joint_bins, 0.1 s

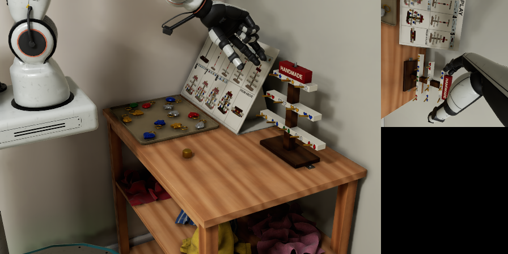R joints 15 3 128 -22 -2 -46, 624 -184 304, 33 -66 -68, 81 56 -15, 132, tips 22 -11 176, 34 143 178, 9 143 178, -14 57 94, -30 55 85. Torso joints 567. Camera -145 -1335 726, 41 81 -42, 89 -45 -1

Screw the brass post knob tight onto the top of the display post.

126 130 126 132 149 114 248 128 128 128 128 128 128 128 128 128 128 128 128 128 128 128 128
